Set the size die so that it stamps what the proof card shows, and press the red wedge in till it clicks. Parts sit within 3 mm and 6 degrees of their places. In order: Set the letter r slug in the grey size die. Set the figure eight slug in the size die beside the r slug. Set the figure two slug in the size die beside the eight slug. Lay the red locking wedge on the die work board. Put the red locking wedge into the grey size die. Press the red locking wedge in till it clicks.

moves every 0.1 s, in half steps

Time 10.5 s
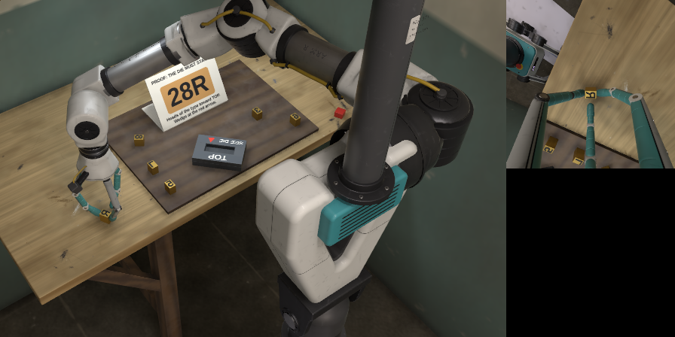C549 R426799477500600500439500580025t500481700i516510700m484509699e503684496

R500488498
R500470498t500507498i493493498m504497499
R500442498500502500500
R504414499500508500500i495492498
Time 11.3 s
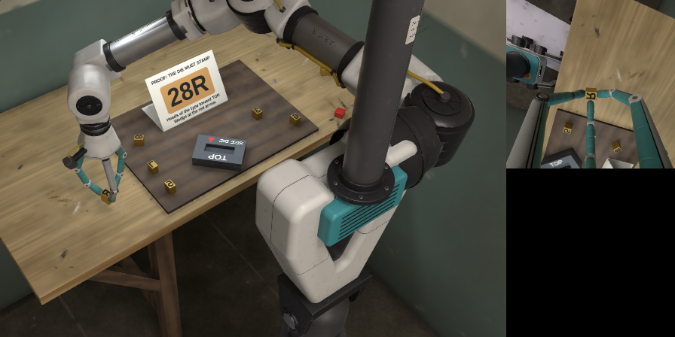C549 R429785479500600500454500589019t500483699i514511700m490506697e508673501

R553492535500604500500t500504499
R553496535500606498500i496493498e542474530
R553498535500606498500e547496536
R556498537500606498500t500505498i495493497e547494534
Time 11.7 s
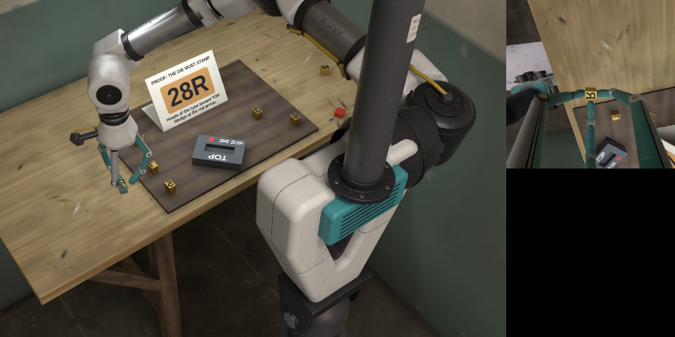C549 R438784486500600500517500599020t500482699i515510700m489506697e514667506

R554498537500606500500t500506498i494492497m501500500e552502537
R555498535500608500500e556498537
R553498535500608500500m501499500
R553498535500608500500e552498531
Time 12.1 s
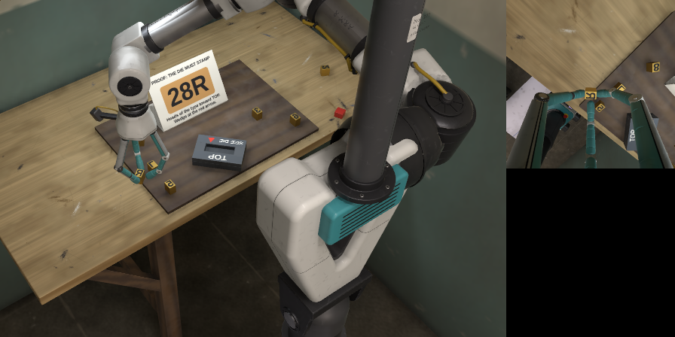C549 R447784492500600500569501573019t500482699i515510700m490506697e523667511

R553498535500606498500e554502531
R553498535500606500500
R555498535500606498500e558506530
R554496537502606500500e558506528
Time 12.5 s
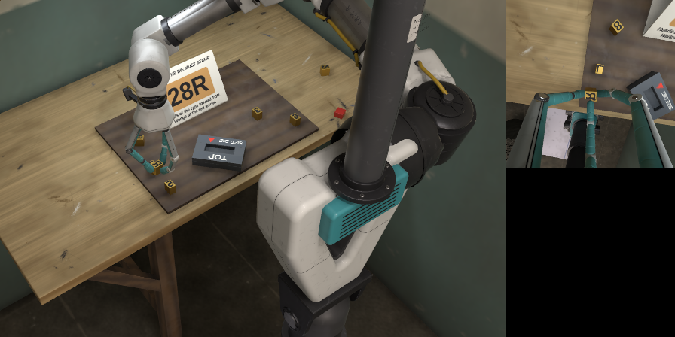C549 R455784498499600500597501522019t500482699i515510700m490506697e531666516

R553496535500606498500e555502524
R553498535500608500500e557506524
R553498535500608500500e559510524
R553498535502608500500
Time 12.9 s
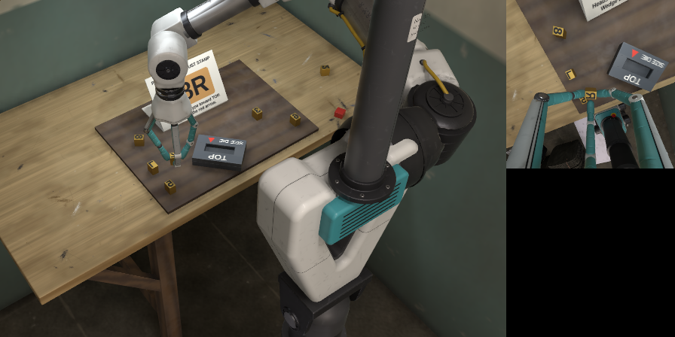C549 R464784505499600500593501464019t500482699i515510700m490506697e540667520

R555498535500606498500
R554496537500606498500e562508519
R553496535500606498500e564510518
R553498535500606500500
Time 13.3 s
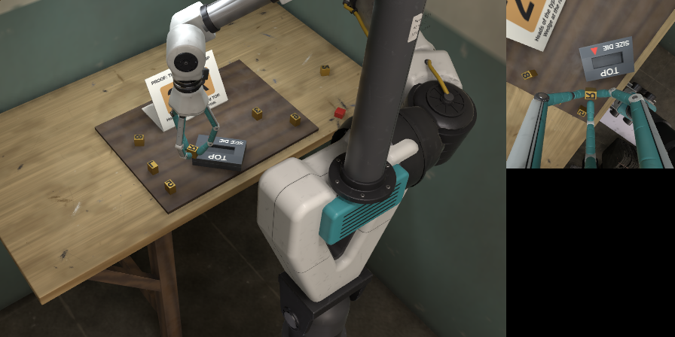C549 R473784511500600500558500418019t500482699i515510700m490506697e550667523

R553498535502606500500
R553498535500606500500e562512512
R553496535500608500500e564518512
R554498537500608500500e564514510
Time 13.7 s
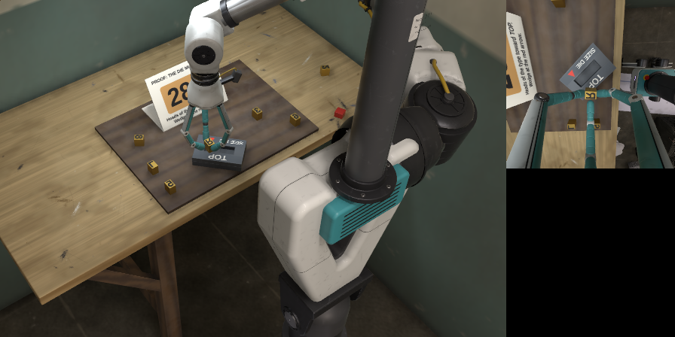C549 R481784517500600500503500400019t500482699i515510700m490506697e559668525

R551498536500602498500
R548500530500592498500
R538502524500576498500
R528508516500558500500e536522504
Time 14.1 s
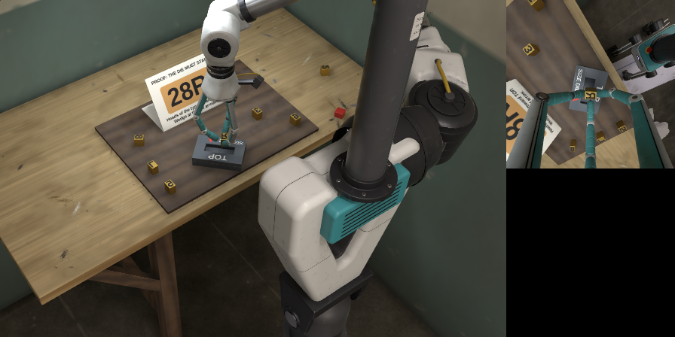C549 R489784522500600500452500412019t500482699i515510700m490506697e567669526

R519510510502538500500e528528504
R509508504
hold
R500498498500502500500
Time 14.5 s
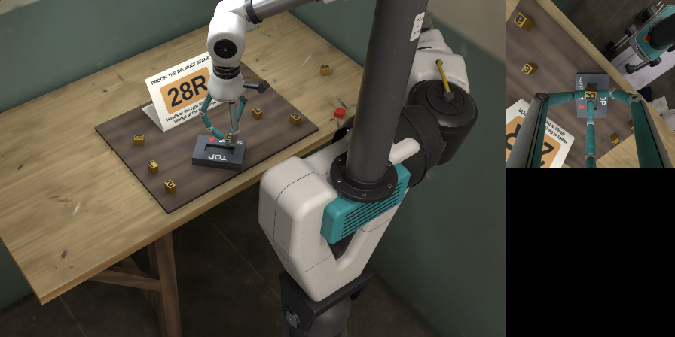C549 R491786524500600500438500421019t500482699i515510700m490506697e570672526

hold
hold
R501508494500496500500
R500518490500494502500
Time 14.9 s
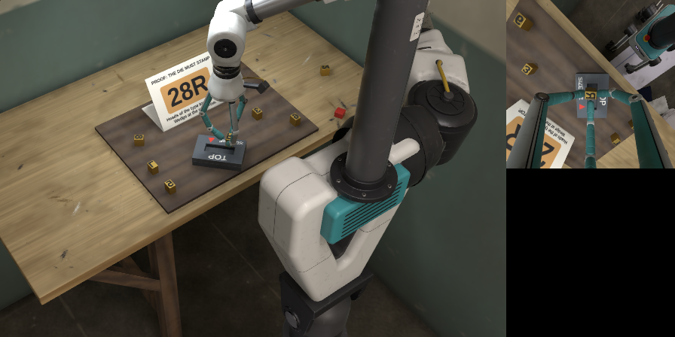C549 R492786524500600500438500421019t500482699i515510700m490506697e571672526

R500526490500494502500
R500526492
R501524496
R502520498500498500500
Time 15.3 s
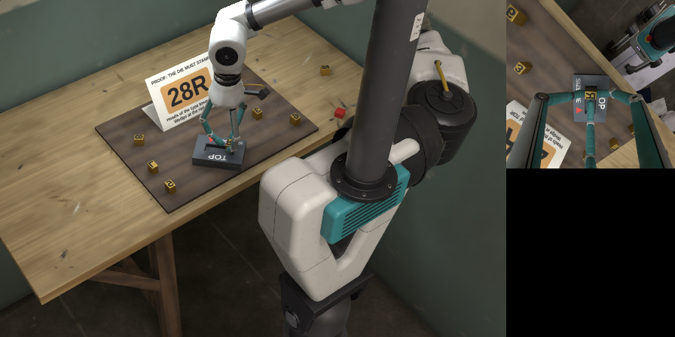C549 R492790523499600500440499420019t500482699i515510700m490506697e570675527

R502516498
R503512497
hold
R501502496
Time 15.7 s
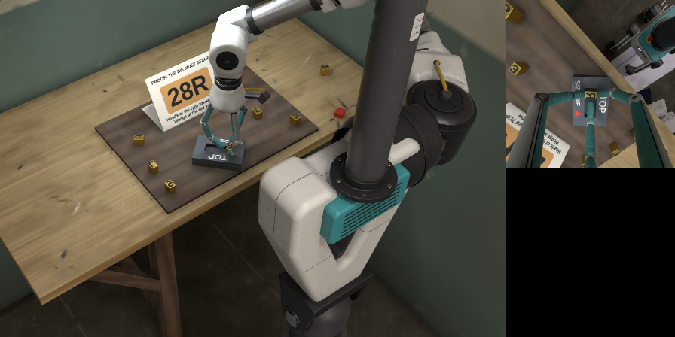C549 R492793523499600500441499419019t500482699i515510699m490506697e570676527

hold
hold
R500498498t500503499i498496499
Rt500501500i500500501
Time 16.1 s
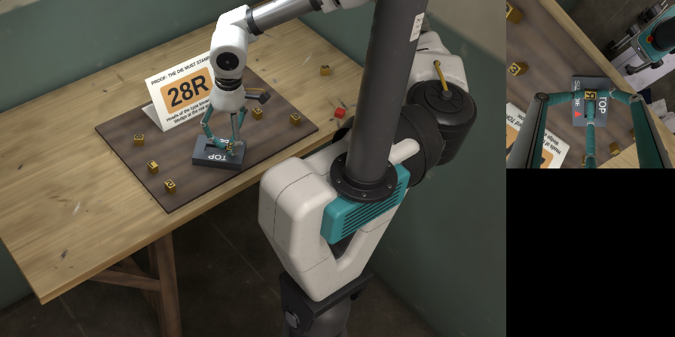C549 R492793523499600500441499419019t500482699i515510699m490506697e570676527

R500496498t500499500i501501500m499501500
R500492498t500498500i502501500m498501500
R499478496t500498500i502501500m497502500
R495462497500498500500t500497500i503501500m497502500
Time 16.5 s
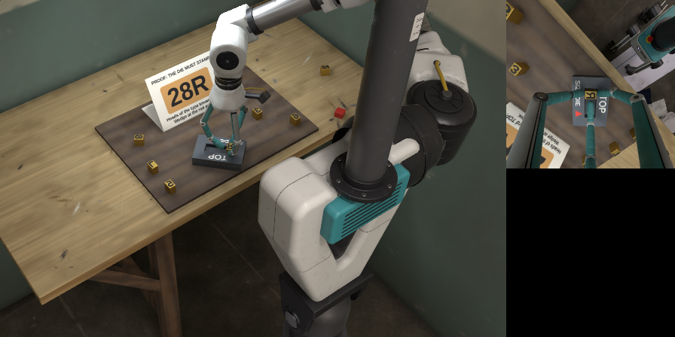C549 R492792523499600500441499419023t500479699i517511700m488507697e570676527

R482446500500484500500t500495500i505502500m492504501
R464442502500466500500t500496500m492504502
R436456508500442500500m494504502
R412474510500422500500i501500500m497502501
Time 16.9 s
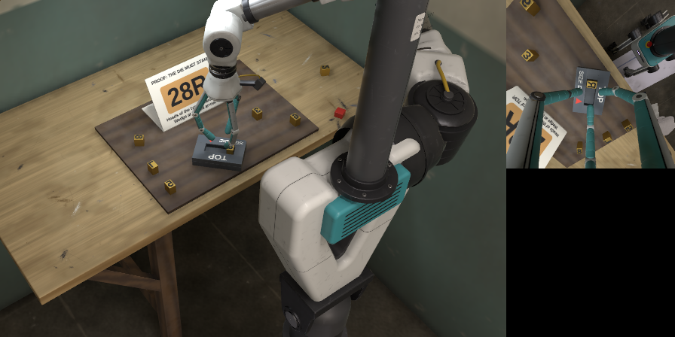C549 R487784524499600499453499412036t500475699i522513700m480511699e568673526

R398490513502408500500
R392496512502402500500e403524487
R390498513502402500500e399524482
R390498513502400500500
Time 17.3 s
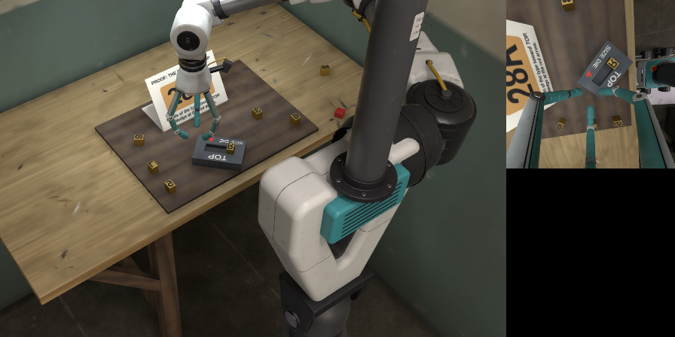C549 R473783526500600499496499400037t500475699i522513700m479512700e553676525

R390498513502400502500
R392498512500400502500
R392496514500400502500
R394500514502404502500
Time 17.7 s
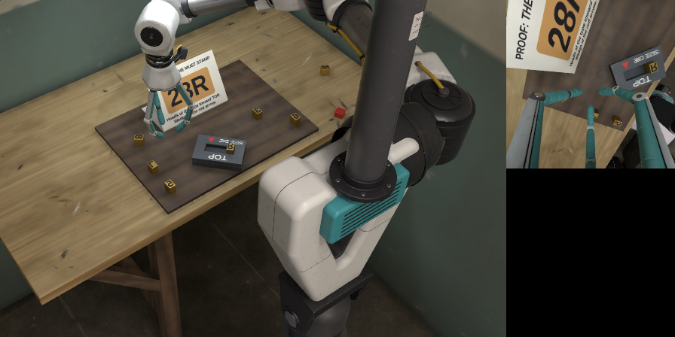C549 R454783529500600499555499416037t500475699i522513700m479512700e537681520

R404506512502412502500
R418516508502424502500
R446526504502448502500
R468532503502470502500
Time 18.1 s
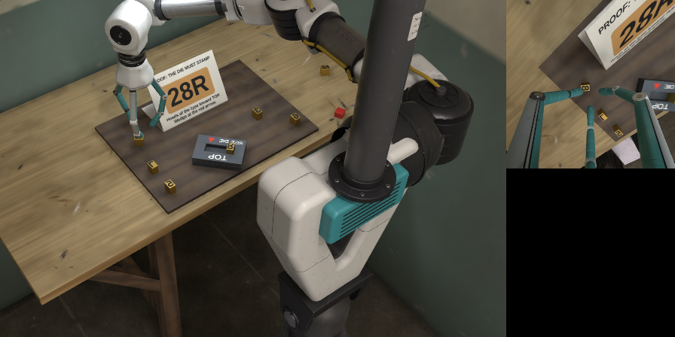C549 R440786531501600499585499447037t500475699i522513700m479512700e523687512

R488524501502486502500
R496512499
hold
hold
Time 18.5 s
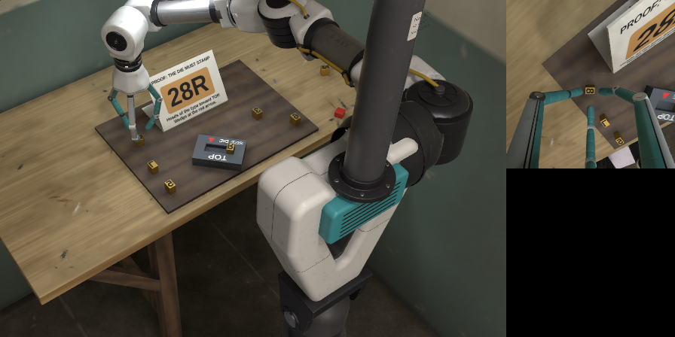C549 R438789531500600500588500453037t500475699i522513700m479512700e521690511

hold
R499514494
R498532490
R498544490500502500500
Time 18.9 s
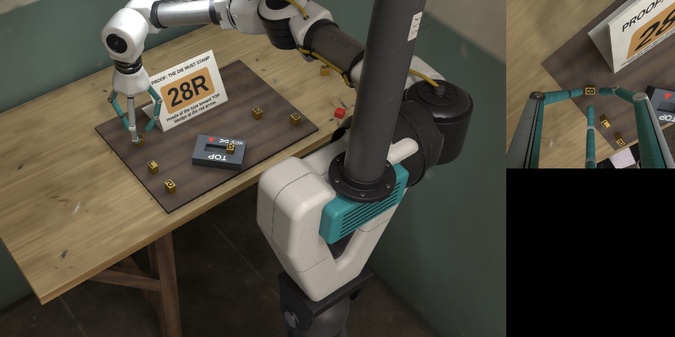C549 R438791531500600500588500453037t500475699i522513700m479512700e521691511

R498544492
R499530496
hold
hold
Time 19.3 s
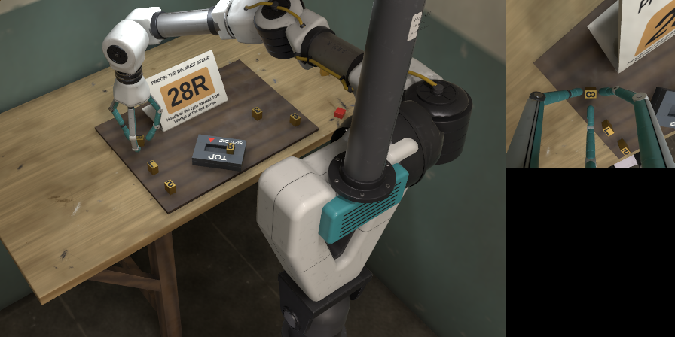C549 R438797530500600500588500452037t500475699i522513700m479512700e520695509

hold
hold
Rt500505500i495497500m504498500
hold
Rt500505500i495497500m504498500
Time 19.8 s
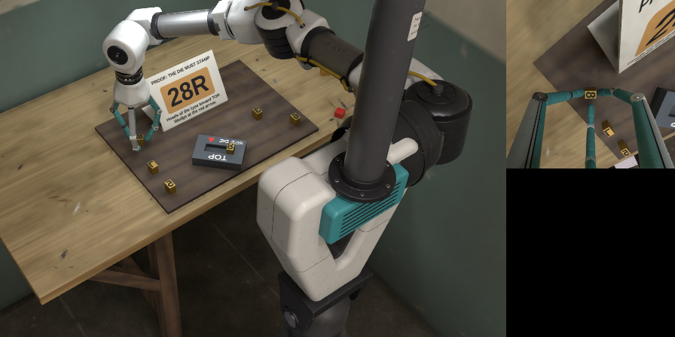C549 R438797531500600500588500452028t500479699i517510700m482510699e520695509

Rt500501500i499499500m501499500
Rt500505499i493496498m506496498
Rt500506498i492495497m507496497
R501488496m506496498
R501470496t500505499i495494498m503498500
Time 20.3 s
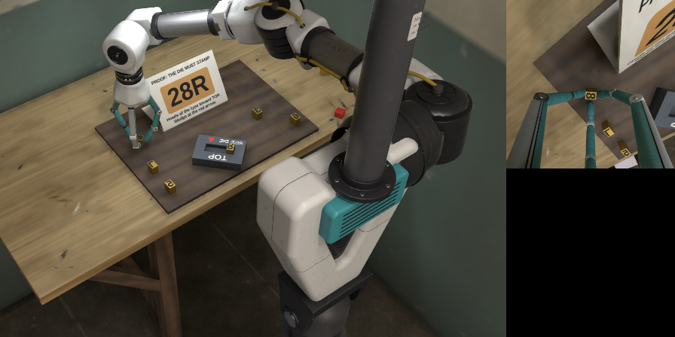C549 R438797531500600500588500452020t500482699i514511699m488506697e520695509

R503446497500504500500i496493498
R509420496500510500500m501500500
R529420493500530500500
R557438489500556500500
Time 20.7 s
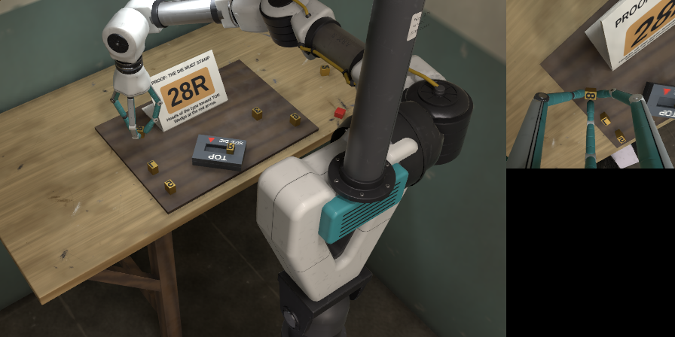C549 R439787530500600500585500447018t500482699i514510699m491505697e523688512

R583466485500580500500e578452546
R595486485498594500500
R599494484498600500500
R601496483498602498500
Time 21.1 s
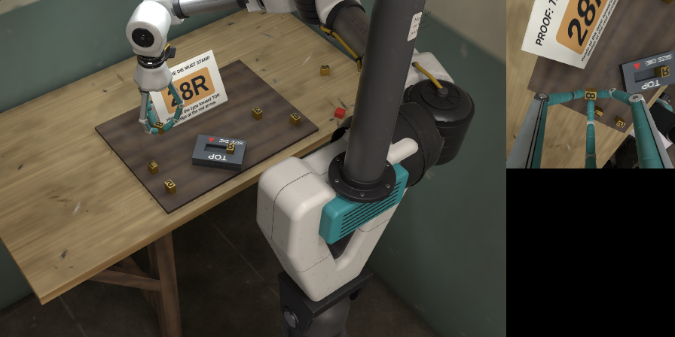C549 R453783529499600500552501415018t500482699i514510699m491505697e537680520

R601498483498604498500i496492498
R599496484498604498500
R598498482498602498500
R598496482500602498500
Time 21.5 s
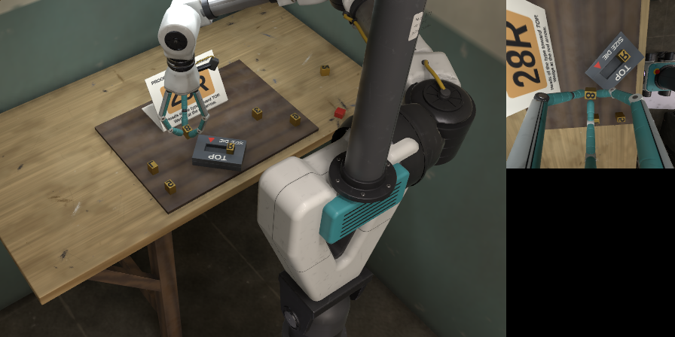C549 R469783526499600500498500400018t500481699i515509699m491505697e551676524

R594498483500596498500e579474513
R585498485500588498500
R569502488500572500500
R551510490500554498500
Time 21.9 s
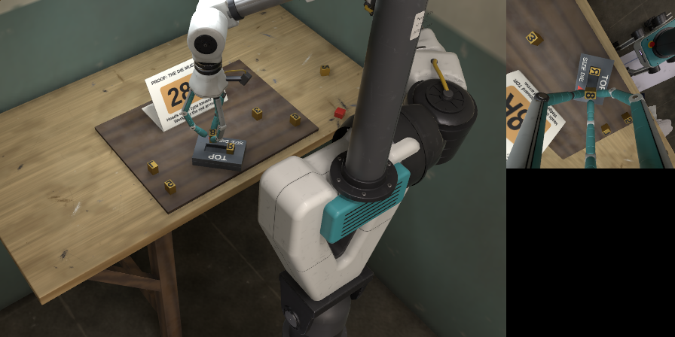C549 R483784524499600500451500413018t500481699i515509699m491505697e563672526

R533512492500536498500
hold
hold
hold
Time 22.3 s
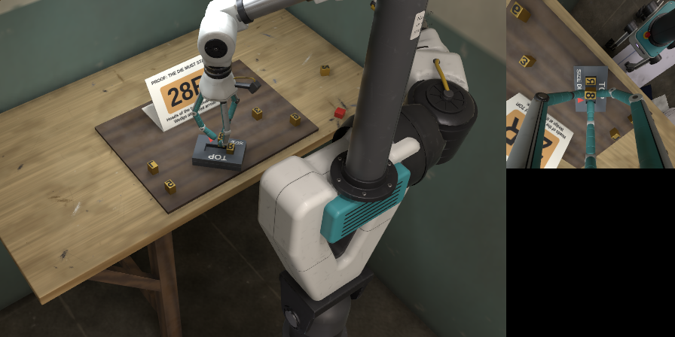C549 R487785524500600500438500422018t500481699i515509699m491505697e566672526

Rt500506498i496493498
hold
R500498498
R501508496500496502500
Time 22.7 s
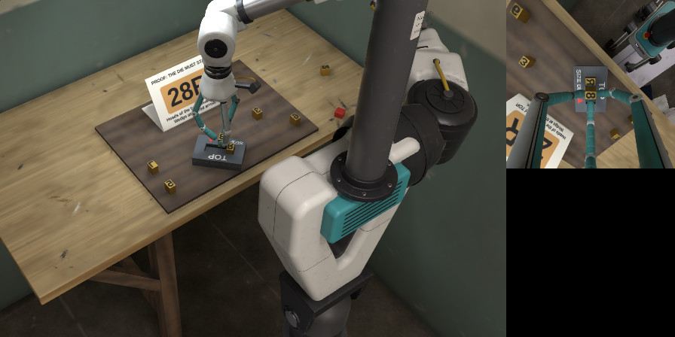C549 R487786524500600500438500422018t500482699i515510699m491505697e566672526

R503518495501494504500
R503526495503494503500
R502526498503496503500
R501524496
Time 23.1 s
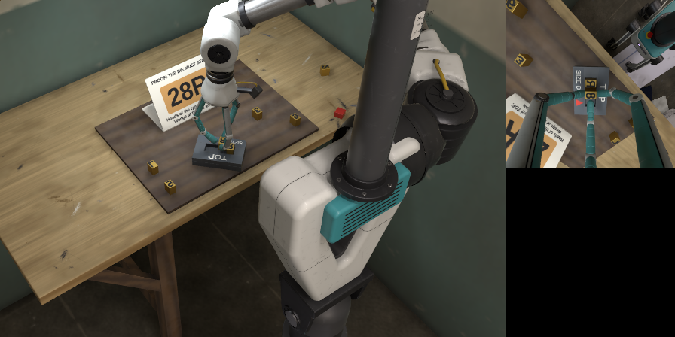C549 R487789524499600501440500420018t500482699i515510699m491505697e567674526

R501520496
R503516497
R503512497
hold
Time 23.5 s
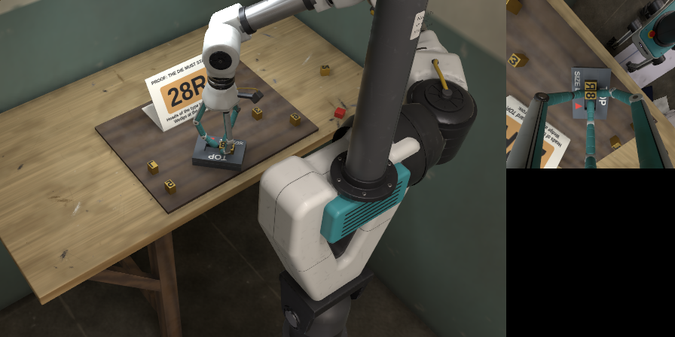C549 R488793524498600501440500420018t500482699i515510699m491505697e567676526

hold
hold
hold
Rt500503499i498496499
Rt500501500i500500501
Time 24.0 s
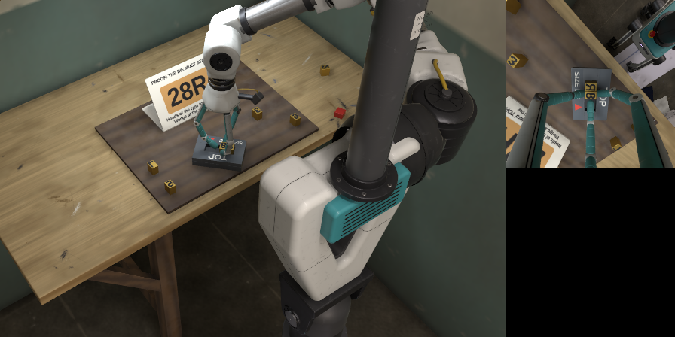C549 R488793524498600501440500420019t500482699i515510699m491505697e567676526

R500496498t500499500i501500500m499501500
R500492498t500498500i502501500m498501500
R500476498t500498500i503501500m497501500
R502458502t500497500i503501500m497502500
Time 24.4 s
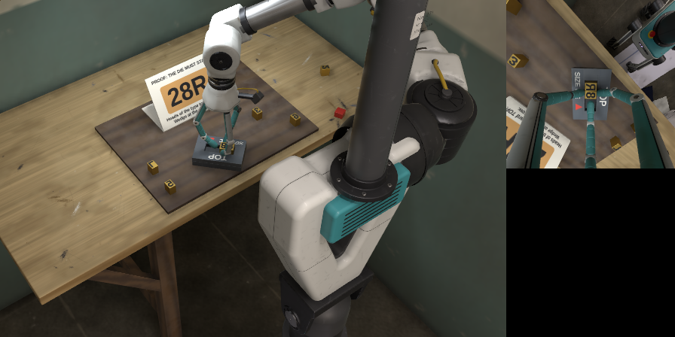C549 R488792524498600501440500420023t500480699i517511700m489506697e567676526

R519444520500510500500t500496500i504502500m492505501
R539444544500522500500m492505502
R564460574500536500500t500498500m493504502e571480498
R579476595500546500500i501500500m496502501
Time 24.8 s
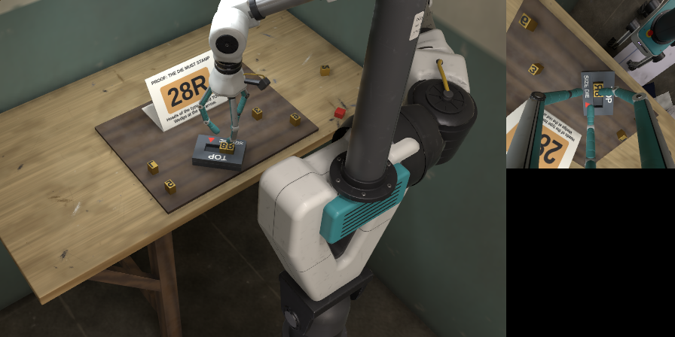C549 R493784529498600501433500426035t500476699i521513700m480512699e574672526

R590492607500550498500
R593496612498554498500
R595500612498554498500
R596500614500554500500
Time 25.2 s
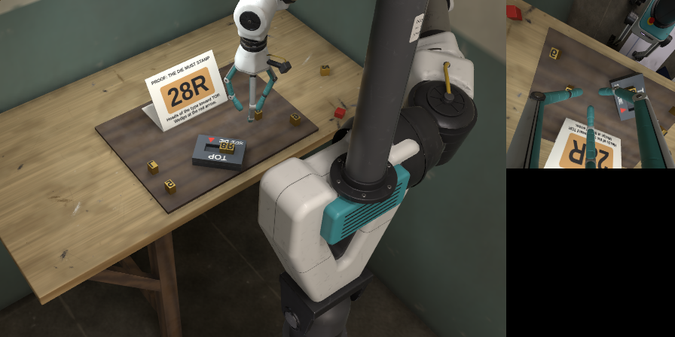C549 R507783547499600500415499448037t500475699i521513700m478512699e586673526

R596498614500554500500
R596498614502554500500e544512494
R596498614500554498500e531512493
R596498614500554498500
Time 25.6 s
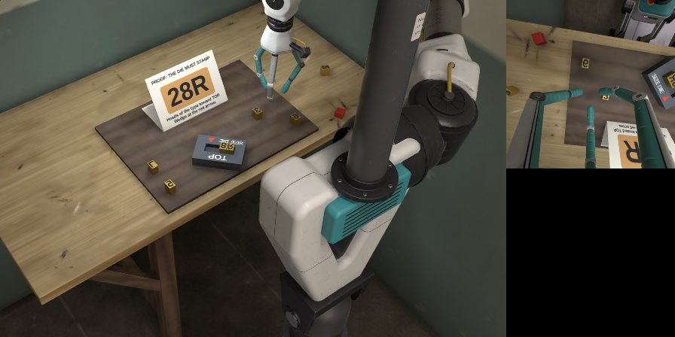C549 R522784566499600500403499475037t500475699i522513700m478512699e594674524

R595498612500554498500
R595496612502554500500
R595496612502554500500
R596496614502554500500
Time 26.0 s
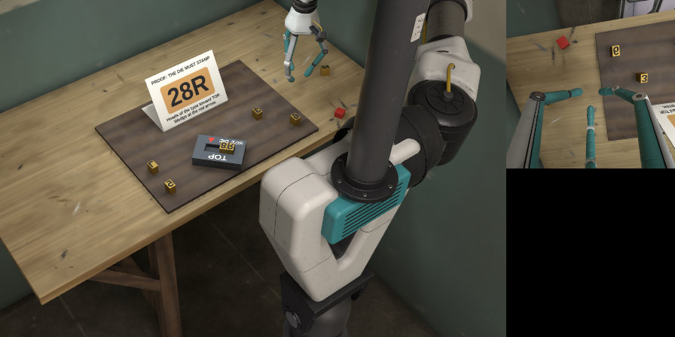C549 R536784582500600500400500501037t500475699i522513700m478512699e596678524

R596498614500554500500
R593500610500554500500
R584512598502548500500
R567526579502540500500
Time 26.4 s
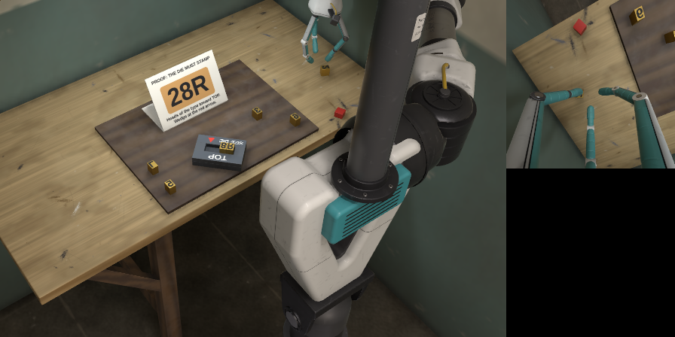C549 R553785603499600499406500534037t500475699i522513700m478512699e590685525

R545536551502526500500
R524540525
R510528506
R503514497
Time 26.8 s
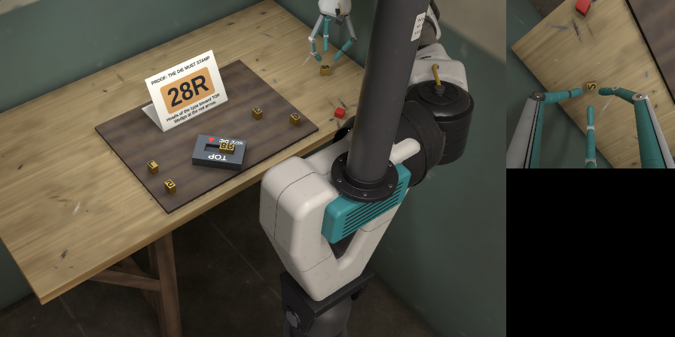C549 R558791610499600499411500545037t500475699i522513700m478512699e581695525

hold
hold
hold
hold
R500496492502502500500
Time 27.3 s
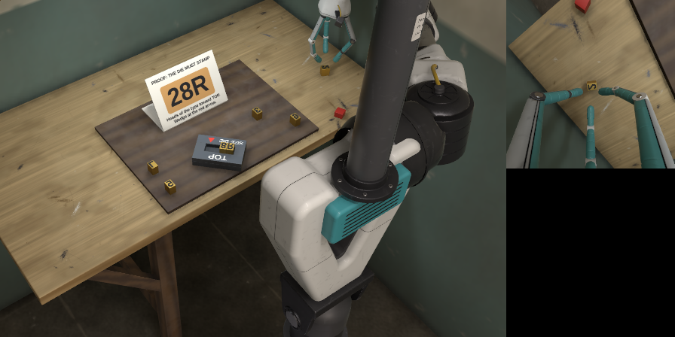C549 R558792610499600499411500545037t500475699i522513700m478512699e580696525

R500496492502500500500
R497500488502494500500
R496504484502484500500
R494514483500478498500
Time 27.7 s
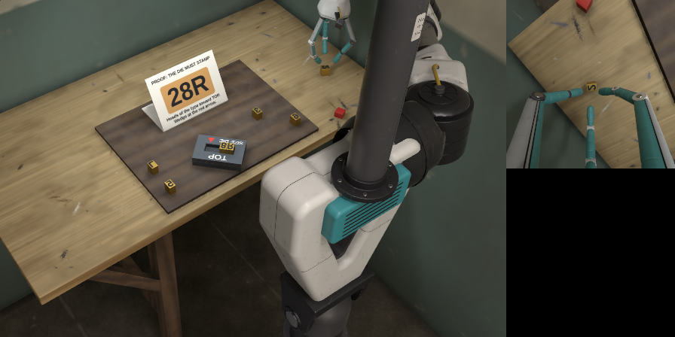C549 R558793610499600500409499541037t500475699i522513700m478512699e582695525

R494524481500474498500
R495532485
R495532489
R500522490502496500500
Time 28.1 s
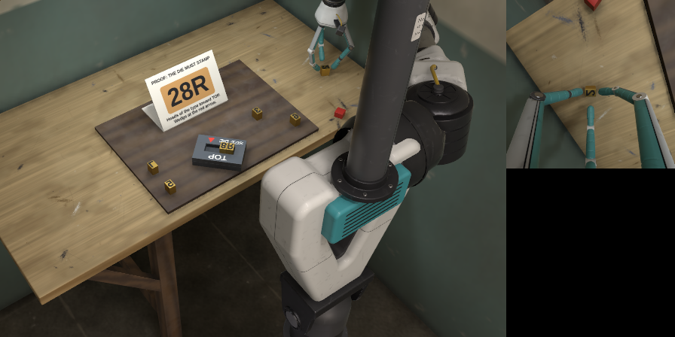C549 R557798609500600500405500532037t500475699i522513700m478512699e581697525

R500512492
hold
hold
hold
hold
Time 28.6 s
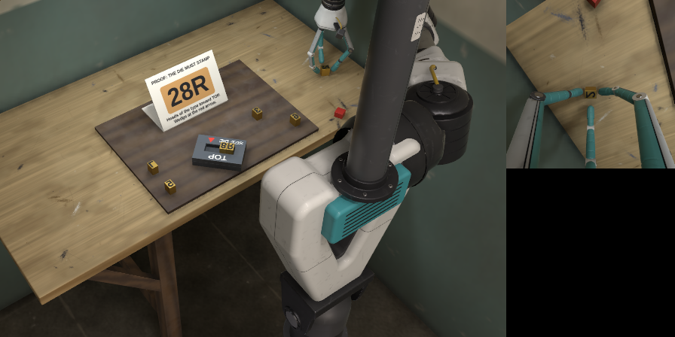C549 R557799609500600500405500531037t500475699i522513700m478512699e581698525

R500494492
Rt500504500i496497500m504498500
hold
Rt500504500i496497500m504498500
Rt500504500i496498500m504498500
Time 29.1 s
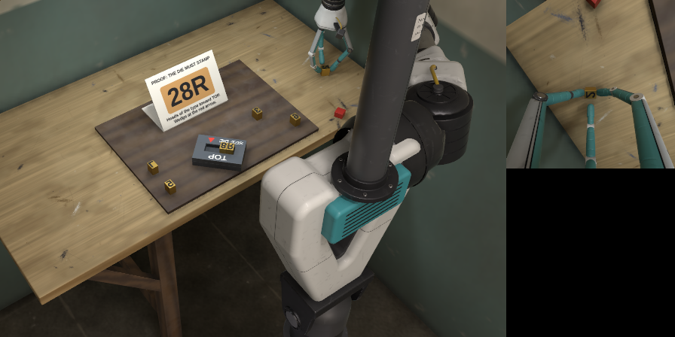C549 R557799608500600500405500531028t500479699i518510700m482510699e581698525

Ri495498499m504498499
Rt500505499i492496498m506496498
R501486494
R501470494t500506498i494494498m505497499
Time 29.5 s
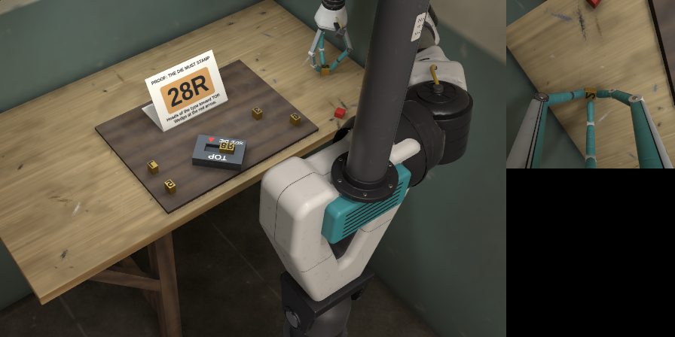C549 R557799608500600500405500531020t500481699i514511699m489506698e581698525

R498442492i495493498
R495416489500498500500i496492498
R479410472500492500500
R457424444500480500500e547428500
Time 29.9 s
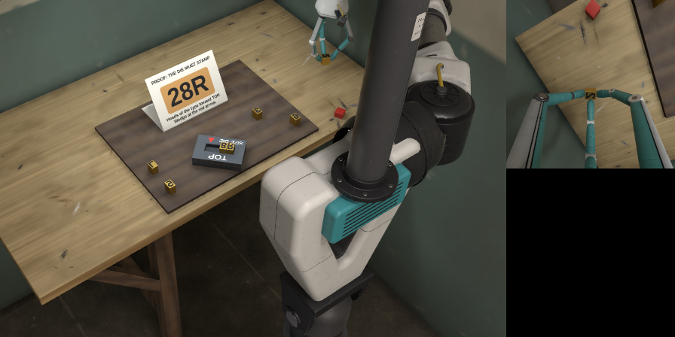C549 R556788607500600501404500529018t500482699i514510700m491505697e586690525

R432450417498468500500e544434494
R417472398498460500500
R410486391498458500500
R407494390498456500500
